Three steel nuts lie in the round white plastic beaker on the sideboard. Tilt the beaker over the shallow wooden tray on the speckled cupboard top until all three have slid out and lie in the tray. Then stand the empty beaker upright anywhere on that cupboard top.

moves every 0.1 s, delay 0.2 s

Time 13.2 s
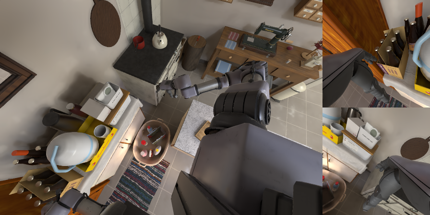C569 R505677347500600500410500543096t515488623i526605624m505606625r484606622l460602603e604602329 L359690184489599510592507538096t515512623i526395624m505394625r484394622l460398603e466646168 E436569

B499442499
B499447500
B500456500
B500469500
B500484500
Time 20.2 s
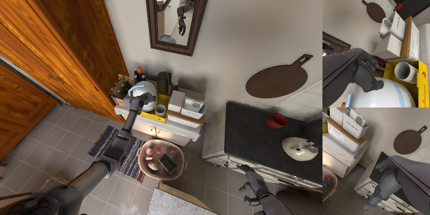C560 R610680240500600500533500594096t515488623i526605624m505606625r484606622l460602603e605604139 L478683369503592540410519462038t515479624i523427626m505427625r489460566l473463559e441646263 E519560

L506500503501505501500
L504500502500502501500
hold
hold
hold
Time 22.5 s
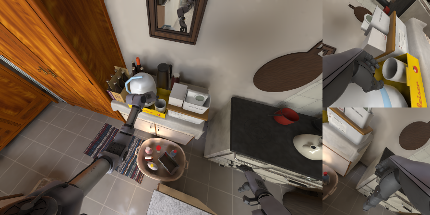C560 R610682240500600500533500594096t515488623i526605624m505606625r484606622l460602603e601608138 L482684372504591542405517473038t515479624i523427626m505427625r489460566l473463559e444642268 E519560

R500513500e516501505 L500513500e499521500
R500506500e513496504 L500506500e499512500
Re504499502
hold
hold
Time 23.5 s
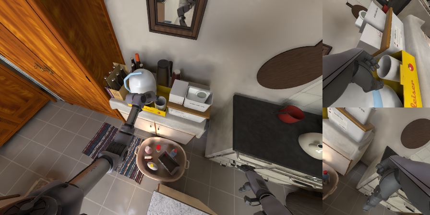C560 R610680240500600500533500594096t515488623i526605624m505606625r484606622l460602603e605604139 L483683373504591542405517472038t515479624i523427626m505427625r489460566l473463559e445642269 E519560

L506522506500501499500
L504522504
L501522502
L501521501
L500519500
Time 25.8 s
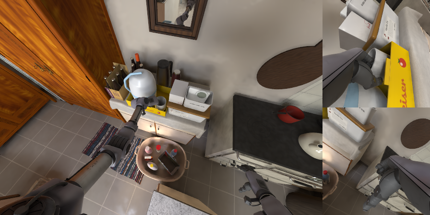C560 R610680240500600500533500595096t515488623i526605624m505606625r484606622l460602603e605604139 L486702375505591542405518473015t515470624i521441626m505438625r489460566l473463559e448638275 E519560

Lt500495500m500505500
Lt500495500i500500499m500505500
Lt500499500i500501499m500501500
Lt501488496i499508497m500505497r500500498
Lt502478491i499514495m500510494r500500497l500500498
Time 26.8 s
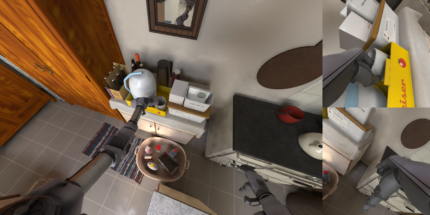C560 R610680240500600500533500594096t515488623i526605624m505606625r484606622l460602603e605604139 L486701375505591542405518473001t514463624i521449626m505446625r489460563l473463557e448638275 E519560

L501464501t505472487i499516493m500512493l500500498
L500460500r500499497l500499498
L500459500t505471487r500499497l500499498
L500459500l500499498
L499460497
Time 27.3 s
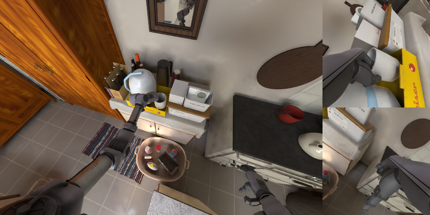C560 R610680240500600500533500595096t515488623i526605624m505606625r484606622l460602603e605604139 L486686375505591542405518473001t514464624i521450626m505446625r489460559l473463554e447640272 E519560

L496467491r500499499l500499499
R500500500 L493477479500500500500
L489487468
L487495460t506471487m500511494r500499499l500499499
L485498456
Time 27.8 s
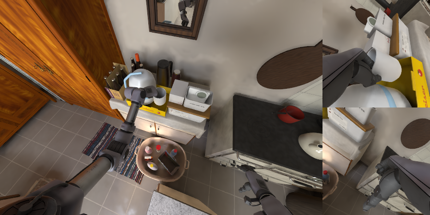C560 R610680240500600500533500595096t515488623i526605624m505606625r484606622l460602603e605604139 L484667371505591542405518473000t514464624i521450626m505447624r488458556l473461552e445643269 E519560

L484499455
L485499456
L487499459
L489499466
L492500479
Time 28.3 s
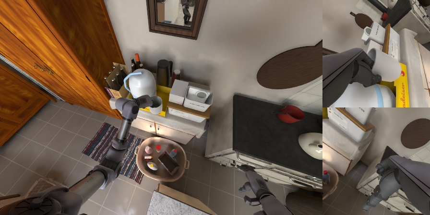C560 R610680240500600500533500595096t515488623i526605624m505606625r484606622l460602603e606604139 L477665348505591542405517473001t515464624i521450626m505447625r488457555l472460551e436652250 E519560

L496500490
hold
hold
hold
L500500500
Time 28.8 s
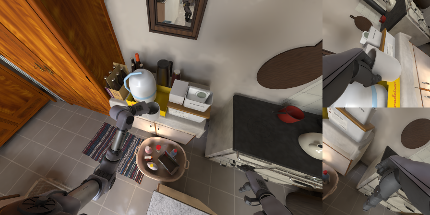C560 R610680240500600500533500595096t515488623i526605624m505606625r484606622l460602603e605604139 L473665337505591542405517473001t515464624i521450626m505447625r488457555l472460551e431654240 E519560

hold
B497500496
B493498489
B487496480
B482494472
B477493464
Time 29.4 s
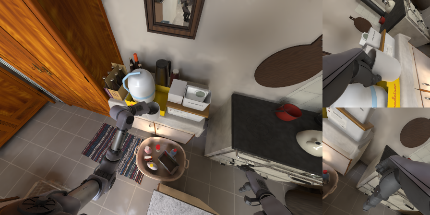C560 R610680240500600500533500595096t515488623i526605624m505606625r484606622l460602603e605604139 L473665338505591542405517473001t515464624i521450626m505447625r488457555l472460551e431654240 E519560

B472492457
B467491449
Lt507470486 B463490444
B459489438
B455489432
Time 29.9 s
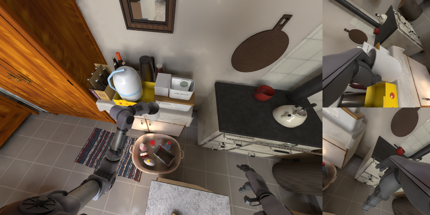C560 R610680240500600500533500595096t515488623i526605624m505606625r484606622l460602603e607604144 L473665337505591542405517473001t515464624i521450626m505447625r488457555l472460551e430654241 E519560

B453488428
B449487422
B448487420
B446487418
B445487417
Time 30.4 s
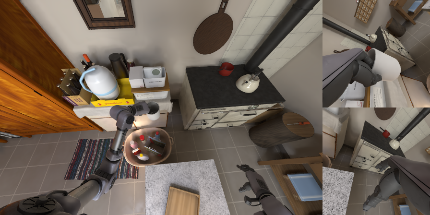C560 R610680240500600500533500595096t515488623i526605624m505606625r484606622l460602603e607604146 L473665337505591542405517473000t516463624i521449626m505447624r488457555l472460551e429654242 E519560

B445487416
B445487415
Lt505471486m500510495 B445487417
B446487418
B450487423
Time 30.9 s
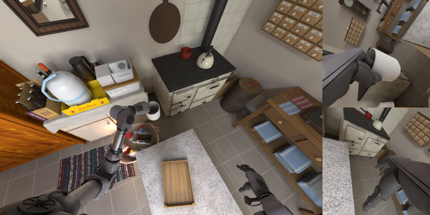C560 R610680240500600500533500595096t515488623i526605624m505606625r484606622l460602603e607604147 L473665338505591542405517473000t516463624i521449626m505447624r488457555l472460551e429654242 E519560

B452488426
B455489431
B457489434
B461489441
B465490447
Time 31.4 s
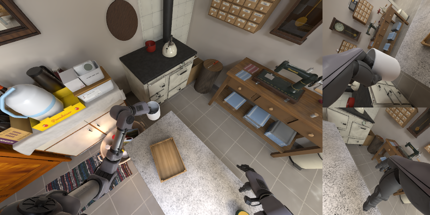C560 R610680240500600500533500595096t515488623i526605624m505606625r484606622l460602603e607604145 L473665337505591542405517473000t515463624i521449626m505447625r488457555l472460551e430654242 E519560

B470492454
B475493462
B481494470
B485496476
B490497484
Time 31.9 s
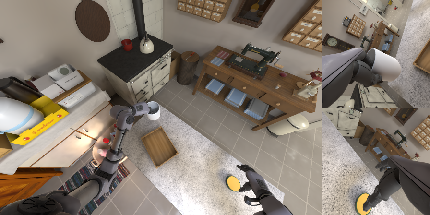C560 R610680240500600500533500595096t515488623i526605624m505606625r484606622l460602603e606604142 L473665337505591542405517473000t515463624i521449626m505447625r488457555l472460551e430654241 E519560

hold
hold
hold
hold
hold
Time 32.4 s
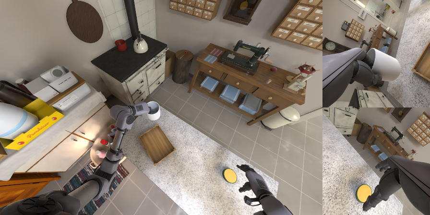C560 R610680240500600500533500595096t515488623i526605624m505606625r484606622l460602603e605604139 L473665338505591542405517473000t515463624i521449626m505447625r488457555l472460551e431654240 E519560

hold
hold
L502499493498499498500
L505499484495498496500
L508501472490497494500
L511501464487497493500
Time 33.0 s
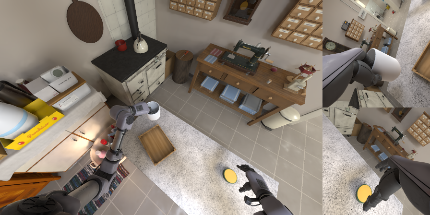C560 R610680240500600500533500595096t515488623i526605624m505606625r484606622l460602603e605604139 L473665336506591541405518473000t515463624i521449626m505447625r488457555l472460551e431654240 E519560

L512503460485498492500
L512505461485499491500
L510509463484499491500
L510511465483500492500
L509514468483501492500
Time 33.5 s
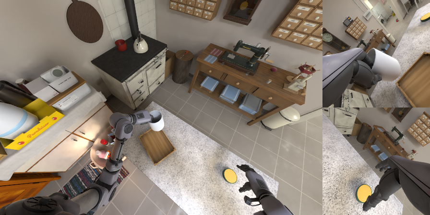C560 R610680240500600500533500595096t515488623i526605624m505606625r484606622l460602603e605604139 L480667315518597517410523463000t515463624i521449626m505447625r488457555l472460551e432656226 E519560

L508516470483502493500
L507518472483503494500
L507519475483503494500
L506520477483503494500
L505522479483503495500
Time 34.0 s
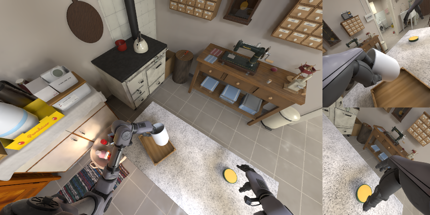C560 R610680240500600500533500595096t515488623i526605624m505606625r484606622l460602603e605604139 L485676297530594486412521458000t516463624i521449626m505447625r488457555l472460551e429656220 E519560

L504523481483503496500t504471487m500508496
L504523482483503496500
L504522485483502496500
L503522487482502497500
L503522489482501498500
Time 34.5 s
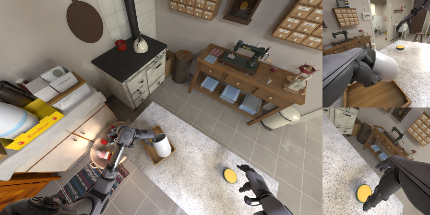C560 R610680240500600500533500595096t515488623i526605624m505606625r484606622l460602603e605604139 L488687286535584458411516457000t516463624i521449626m505448624r488457555l472460551e427655220 E519560

L503521491483500498500
L503519492483500498500
L502518494482499499500
L501516497482497499500
L501514498483496499500
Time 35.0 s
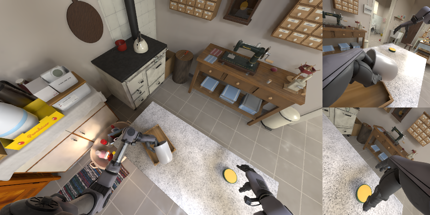C560 R610680240500600500533500595096t515488623i526605624m505606625r484606622l460602603e605604139 L489698279537564433411505455000t516463624i521448626m505448624r488457555l472460551e428655225 E519560

L500512500483495500500
L500510503483494500500
L499506505484494500500i498518492m500507497
L498503505484494499500
L498500506484494499500
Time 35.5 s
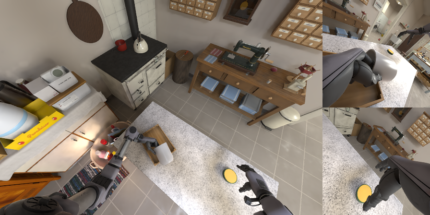C560 R610680240500600500533500594096t515488623i526605624m505606625r484606622l460602603e605604139 L490704278544538419414490449000t516463624i521448626m505448624r488457555l472460551e429655233 E519560

L498498506484494500500
L498497506485495500500
L498497504486495500500
L498497504487495500500
L498498504487495499500
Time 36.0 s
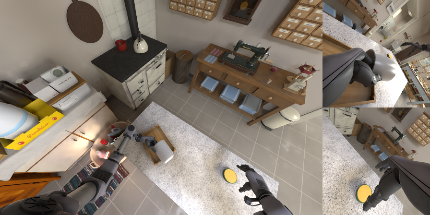C560 R610680240500600500533500595096t515488623i526605624m505606625r484606622l460602603e605604139 L489703281553513416420474446000t516463624i521448626m505448624r488457555l472460551e427654238 E519560

L498498505487495499500t503471487m500506498
L497497505487495500500
L497497504487495500500
L497496503486495499500
L497496503486495499500
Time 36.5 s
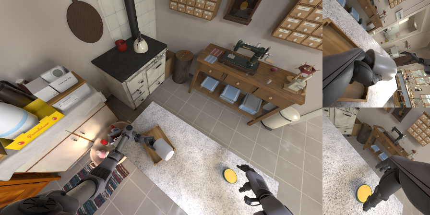C560 R610680240500600500533500595096t515488623i526605624m505606625r484606622l460602603e605604139 L488701283561491421425460447000t516463624i521448626m505448625r488457555l472460551e425653241 E519560

L497496503487495500500
L497496502488495500500
L498496502489496499500
L499498501492498499500
L499499501496499500500t502471487m500506497
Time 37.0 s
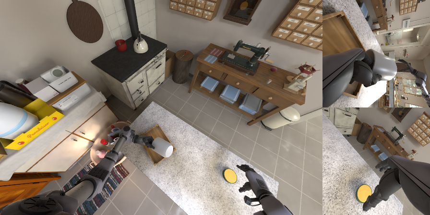C560 R610680240500600500533500595096t515488623i526605624m505606625r484606622l460602603e605604139 L487698285567474431430449451000t516463624i521448626m505448625r488457555l472460551e423653240 E519560

hold
hold
hold
hold
L500500499502500499500
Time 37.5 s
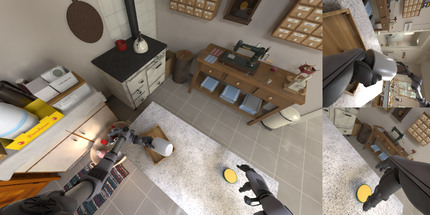C560 R610680240500600500533500595096t515488623i526605624m505606625r484606622l460602603e605604139 L487698286569469435431445453000t516463624i521448626m505448625r488457555l472460551e422653240 E519560

L500500499505501500500
L500501498509503500500
L500501498512505500500
L500501497515505500500
L499502497517505500500
L499502497518505501500
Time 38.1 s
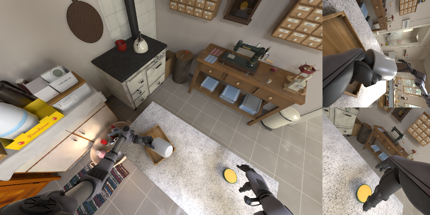C560 R610680240500600500533500595096t515488623i526605624m505606625r484606622l460602603e605604139 L487698285566477429429451450000t516463624i521448626m505448625r488457555l472460551e423653240 E519560

L499502497518505501500
L499502498518505501500
L499502500517505501500
L498502503518504501500
L498502506518504501500
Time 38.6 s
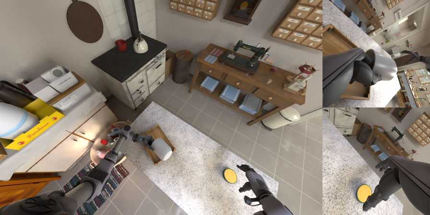C560 R610680240500600500533500595096t515488623i526605624m505606625r484606622l460602603e605604139 L486701283559503419424467443000t516463624i521448626m505448625r488457555l472460551e422653238 E519560

L497501510518504501500
L497499515518504501500
L496496519517504502500
L495493522517503502500
L495492525517503502500
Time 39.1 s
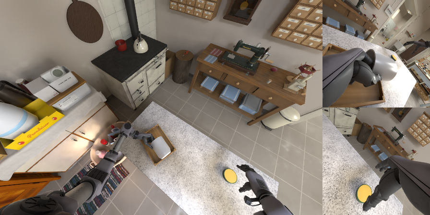C560 R610680240500600500533500595096t515488623i526605624m505606625r484606622l460602603e605604139 L484702288552534422420487441000t516463624i521448626m505448625r488457555l472460551e422653240 E519560

L495490527518503502500
L495489531518503502500
L493490532517503503500
L493490533517503503500
L494490535517504503500
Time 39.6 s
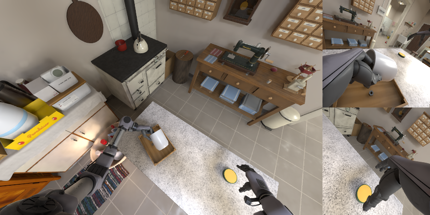C560 R610680240500600500533500595096t515488623i526605624m505606625r484606622l460602603e605604139 L481699301546558433417501444000t516463624i521448626m505448625r488457555l472460551e422652245 E519560

L494492536517504504500t502471486m500505497
L493492537517503504500
L493492535517503504500
L493492535517503504500
L494493535517504504500t503472487m500508497
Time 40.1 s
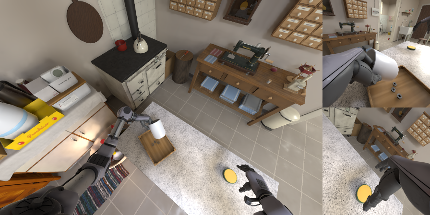C560 R610680240500600500533500595096t515488623i526605624m505606625r484606622l460602603e605604139 L477695321537579452413512451000t515463624i521448626m505447625r488457555l472460551e423648256 E519560

L494494534517504505500
L494496531517504505500
L495497529518504505500
L495499526518504505500
L495500523517504505500
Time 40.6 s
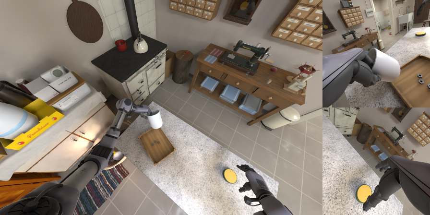C560 R610680240500600500533500595096t515488623i526605624m505606625r484606622l460602603e605604139 L474692340528593477409518463000t514462624i521449626m505446626r488457555l472460551e426644265 E519560

L495504520517504505500t504472487m500509495
L497505517517505505500
L498507512517505506500
L498508509517505506500
L498509506516505505500
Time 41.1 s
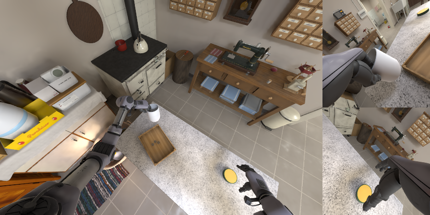C560 R610680240500600500533500594096t515488623i526605624m505606625r484606622l460602603e605604139 L471694354517598510404518478000t514462624i521449626m505446625r488457555l472460551e429643267 E519560

L498509505516506505500
L499507504513505504500
L499505503510504503500t505472487m500510496
L500503502507502502500
hold
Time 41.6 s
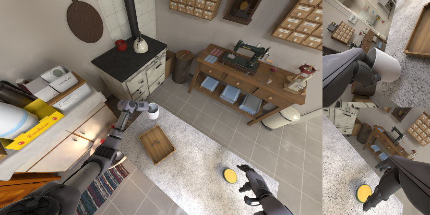C560 R610680240500600500533500595096t515488623i526605624m505606625r484606622l460602603e605604139 L469698358510594533401514491000t514462624i521449626m505445625r488457555l472460551e430646264 E519560

L500500500501500500500
hold
hold
hold
L500503500
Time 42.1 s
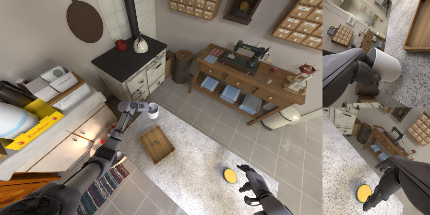C560 R610680240500600500533500595096t515488623i526605624m505606625r484606622l460602603e605604139 L469699359509592539401513494000t514462624i521449626m505445626r488457555l472460551e430646262 E519560

L499508501499500499500t506472487m500510495
L498512501498500498500
L498513501499500498500
L498512501
L500509500500500499500
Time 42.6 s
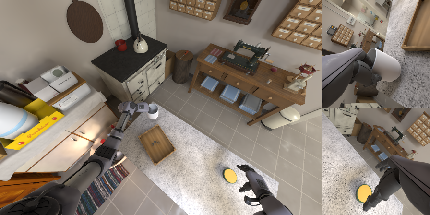C560 R610680240500600500533500595096t515488623i526605624m505606625r484606622l460602603e605604139 L469703359511592537401514494000t515463624i521449626m505446625r488457555l472460551e430646264 E519560

L500505500
L500503500
hold
hold
Lt504478491i499513494m500508496
Lt501492498i500505499m500503499
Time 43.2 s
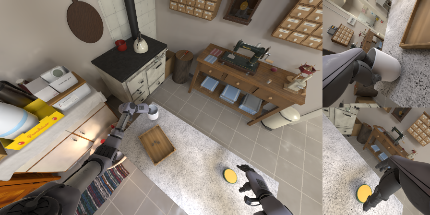C560 R610680240500600500533500594096t515488623i526605624m505606625r484606622l460602603e605604139 L469706359512592538401515494000t515463624i521449626m505446625r488457555l472460551e431645265 E519560

Lt500501500i500499500m500499500
hold
Li500499500m500499500
Lt500500499i500499500m500499500
Lt500503500i500497500m500497500
Lt501507500i501491499m500493500r500501503l500501502
Lt501508500i501488499m500492499r500502506l500501504
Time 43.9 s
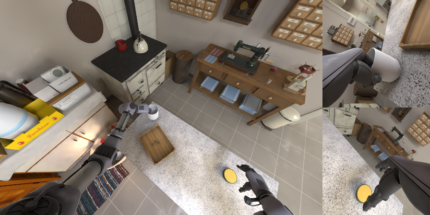C560 R610680240500600500533500595096t515488623i526605624m505606625r484606622l460602603e605604139 L469706359512592537401515494005t514465624i521446626m505443626r488457555l472460551e431645265 E519560

Lt501504500i501491499m500495499r500503507l500501505
Li500496500m500498500r500502506l500501505
Lt500498500r500501505l500501504
Lt500501500i500498500m500497500l500501503
L500496500t500505500i501494500m500494500
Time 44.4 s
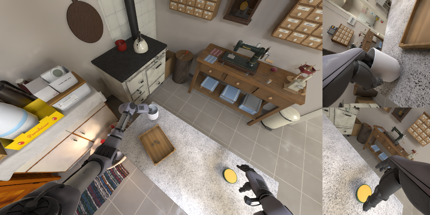C560 R610680240500600500533500595096t515488623i526605624m505606625r484606622l460602603e605604139 L469707359512592537401515494021t515471624i522436625m505436625r489460563l473462557e431645265 E519560

L500491500t500509500i501491500m500491500l500500501
L500483500t500511500i501489500m500489500l500500501
L500477500t500512500i501489500m500489500
L499474499t500512500i501489500m500489500
L498472497t500512500i501489500m500489500
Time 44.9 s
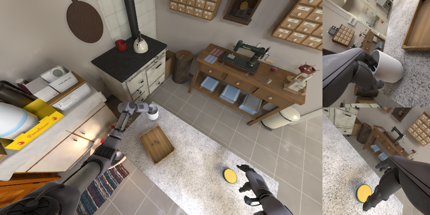C560 R610680240500600500533500595096t515488623i526605624m505606625r484606622l460602603e605604139 L469701359512592538401515494040t515480624i523426625m505425625r489460566l473462559e430645264 E519560

L497468492t500512500i501489500m500488500
L496466487t500512500i501489500m500488500
L495468484t500512500i501489500m500488500
L495471485t500512500i501489500m500489500
L497479490t500511499i501492500m500489500
